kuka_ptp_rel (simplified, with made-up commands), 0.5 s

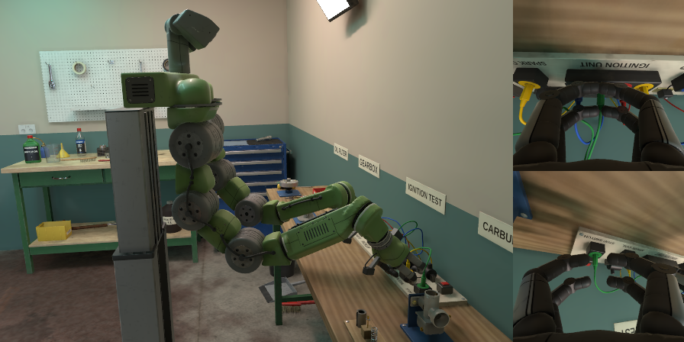R joints 17 -5 42 79 57 -102 -95, 618 -247 85, 59 27 -76, -42 91 0, 22, tips 18 -19 130, 18 19 131, -18 19 130, -18 -19 130. L joints -27 16 19 76 8 -88 -38, 663 -17 57, 65 0 -76, 1 100 0, 0, tips 18 5 131, 18 -4 132, -18 -6 129, -18 12 129. Torso joints 728. Base. Camera 147 -1241 585, 8 98 -20, 100 -8 -3

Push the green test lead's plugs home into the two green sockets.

R: PTP_REL {A1 -0.08, A2 0.38, A3 -0.17, A4 -0.38, A5 -0.12, A6 0.12, A7 -0.04}
L: PTP_REL {A1 0.07, A2 0.23, A3 -0.93, A4 -1.04, A5 -0.85, A6 2.02, A7 -0.31}
L: SET_thumb({thumb_x 0.0, thumb_y -2.1, thumb_z -3.0})
L: SET_index({index_x 0.0, index_y 2.1, index_z -4.1})
L: SET_middle({middle_x 0.0, middle_y 2.7, middle_z -3.4})
L: SET_ring({ring_x 0.0, ring_y -2.1, ring_z -2.8})
